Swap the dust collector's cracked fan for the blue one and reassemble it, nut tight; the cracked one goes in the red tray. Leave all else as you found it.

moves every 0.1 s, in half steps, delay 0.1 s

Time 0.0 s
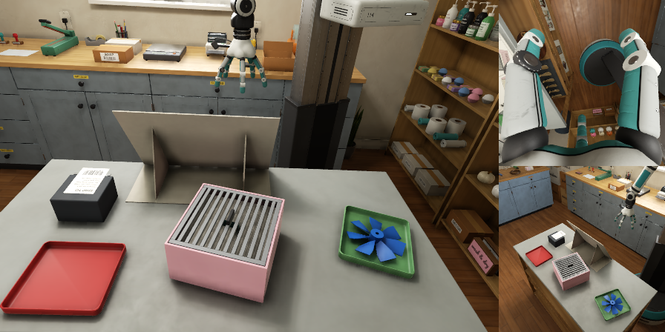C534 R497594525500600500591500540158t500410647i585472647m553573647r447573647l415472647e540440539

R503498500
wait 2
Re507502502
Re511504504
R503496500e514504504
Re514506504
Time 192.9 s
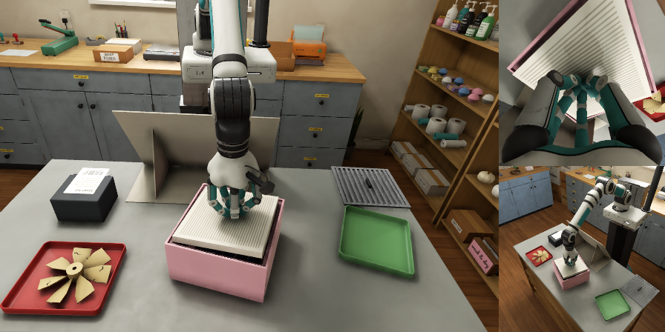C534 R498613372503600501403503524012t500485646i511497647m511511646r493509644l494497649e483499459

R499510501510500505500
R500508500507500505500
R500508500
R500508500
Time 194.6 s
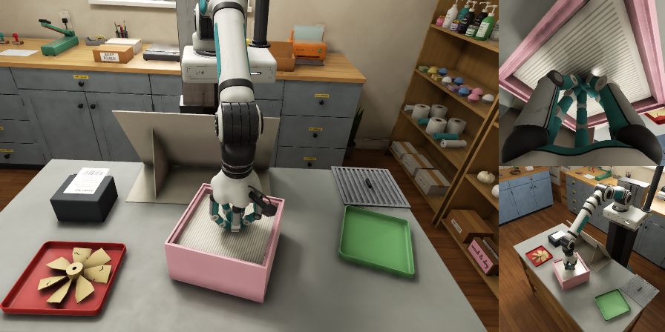C534 R499622371499600507403497524012t500485645i511497647m511512646r493509645l494498649e485509454

Rt501507496
Rt501507496l519503488
Rt501507496
Rt501507496
Rt501504498i494500497m495499498r505495496l511502494
Rt500501500i499500500m499500500r500499500l501500500
Rt500499500i501500500m500501500r500501500l499500499
Rm500501500l499499498
R498498504t500499499i501499499r500501499l499499497
Rt500499500m500501500
Rt500495500i504498500m502504500r498504500l496499500
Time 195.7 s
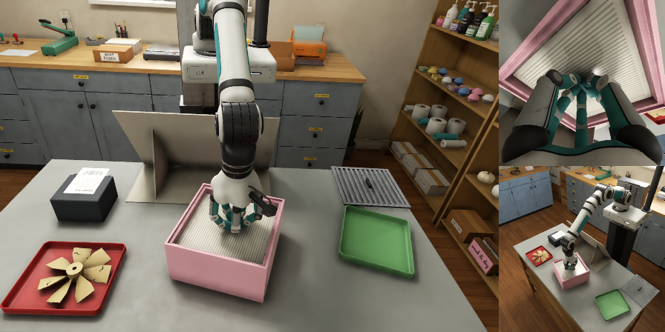C534 R499622371499600507403497524016t500483646i512497647m512512646r492511645l492496648e485509455

Rt500491501i510496500m505509500r494509501l490498500
Rt500488501i513495500m507514500r491513501l485496500
Rt500488501i514495500m507512500r492512501l482495499
Rt500493500m503506500r495507501
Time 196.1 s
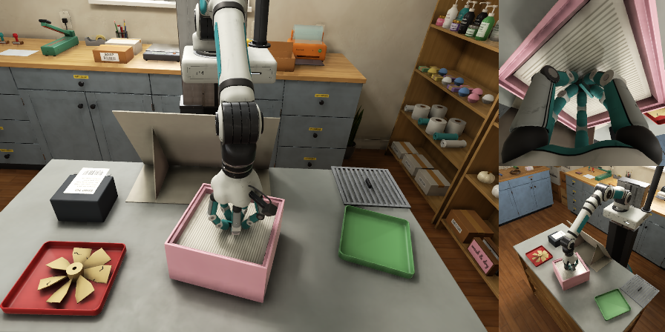C534 R499622371499600507403497524033t500475646i520494647m516520646r487518645l484495647e485509455

Rm501501501
Rt500501500
Rm499499500
hold
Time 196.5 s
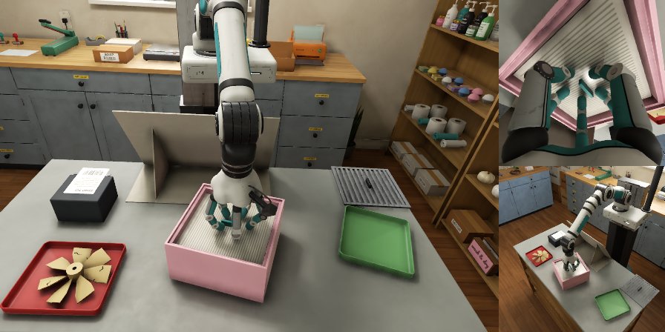C534 R499622371499600507403497524047t500468646i529490647m519526647r482525646l471491646e485509455

hold
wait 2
R499486501t500496500i503499500m502503500r498503500l497499500
R499472501t500493500i506498500m504506500r496506500l493498500
R502452506i506498500
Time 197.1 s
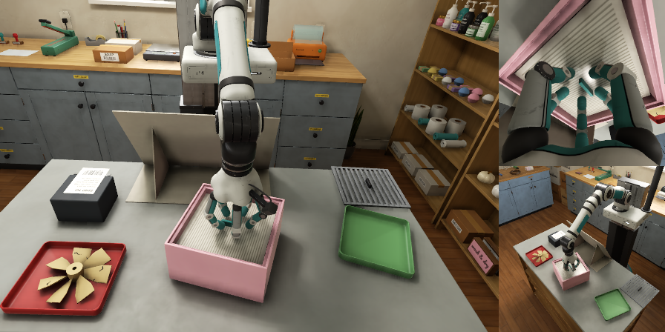C534 R499620371499600507403497524049t500467647i531490647m519526646r481526646l469490646e485508455

R512438513500498500500t500496500r497504500
R541444531501494499500
R568462550501488499500
R581480559499480499500
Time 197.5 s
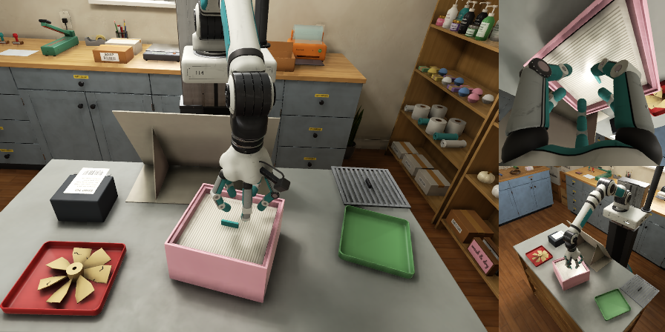C534 R505609376500600508402498521060t500462647i536488647m522531646r478531646l464489646e486501459

R583492560499474499500
R583498560500468497500
R583498560499462496500
R583498563499460496500
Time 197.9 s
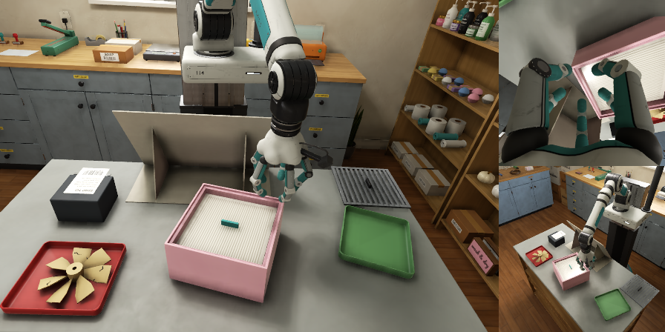C534 R524607389499600506400499499060t500462647i536488647m522531646r478531646l464489646e494493467

R583496563500462497500
R583496560500460497500
R583498560497460497500
R583498560497460497500
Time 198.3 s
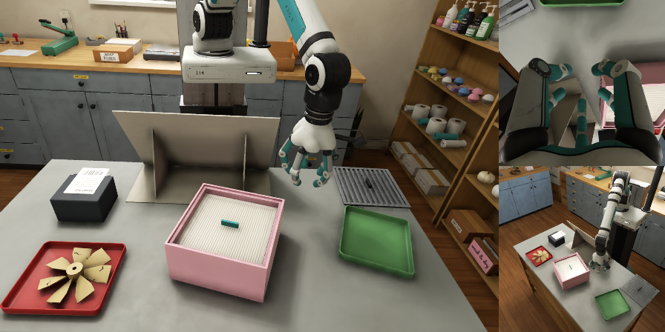C534 R543607402499600505405501469060t500462647i536488647m522531646r478531646l464489646e502489473

R584498562500460497500
R583498560500460497500
R581498562499460496500
R581498562497460497500
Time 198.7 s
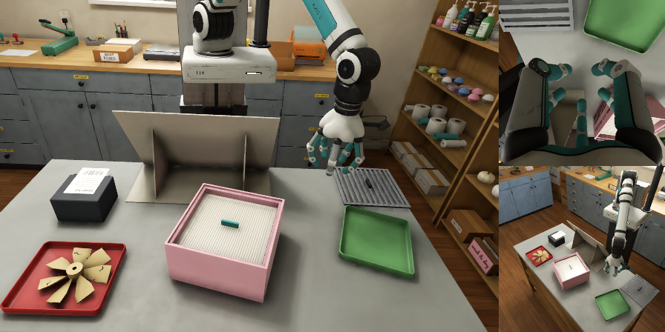C534 R562607415499600504419502441060t500462647i536488647m522531646r478531646l464489646e511488480

R583498560499462499500
R584500562499460499500
R583506560499460499500
R581514559499460499500
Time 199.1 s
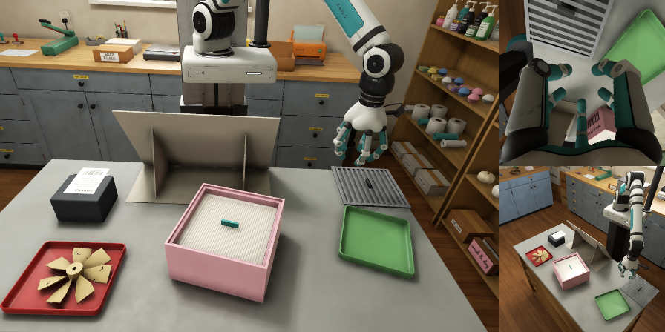C534 R581608428499600502441501419060t500462647i536488647m522531646r478531646l464489646e519488486

R577528557500460497500
R569546551500460497500
R558564545499462499500
R543578534499464499500
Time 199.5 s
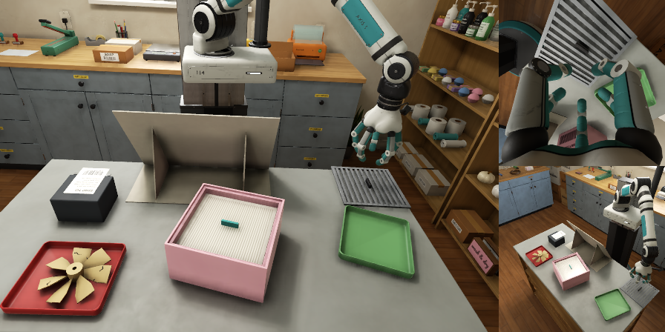C534 R598616440499600501468501405060t500462647i536488647m522531646r478531646l464489646e529495490

R528582523497466497500
R513568512497470497500
R502550506499478499500
R498530504499486499500
